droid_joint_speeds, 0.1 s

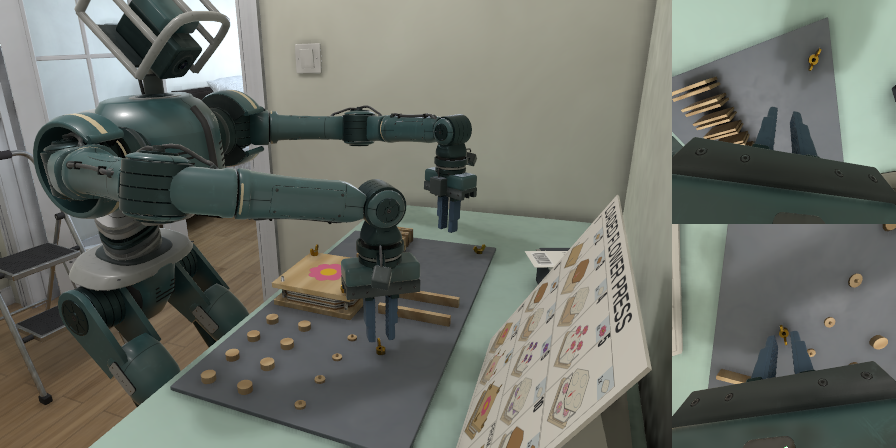R joints 95 25 -106 67 -80 79 -83, 574 -161 807, 0 0 -100, -82 -57 0, 20. L joints 85 34 -80 66 84 -96 -90, 582 248 846, -1 0 -100, 86 -51 -1, 20. Torso joints 273. Base. Camera 818 -813 1232, -41 85 -33, 91 42 -4

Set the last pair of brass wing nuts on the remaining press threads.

[0.00, 0.00, 0.00, 0.01, 0.00, 0.00, 0.00, 0.82, -0.02, -0.55, -0.03, -1.54, -0.12, 0.24, -1.33, 0.82, 0.000, 0.000, 0.000, 0.00]
